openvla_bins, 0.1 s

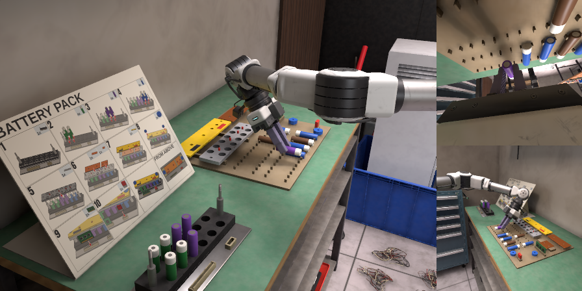R 171 2 1106, 51 85 14, 46 -40 79, 17. Base. Camera 557, 0 -89 -45

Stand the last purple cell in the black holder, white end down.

125 126 120 128 126 133 21 128 128 128
